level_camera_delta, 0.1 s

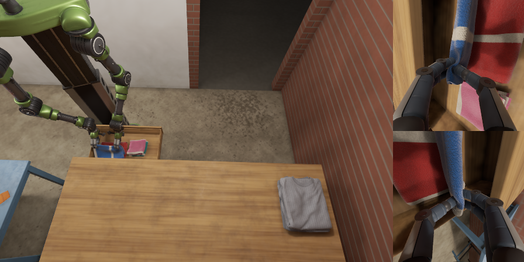R -796 1546 653, -7 78 -63, 0 -63 -78, 3, tips 0 -8 143, 12 11 146, -12 12 146. L -623 1546 652, -20 77 -61, 0 62 78, 0, tips 0 0 143, 12 -14 149, -12 -21 145. Base. Camera 2293, 0 89 46, 100 0 0

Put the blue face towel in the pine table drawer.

R498506515502500500497t500523487i500482491m500479490 L499506515503501501499t500478485i500532484m500510497 B500500500
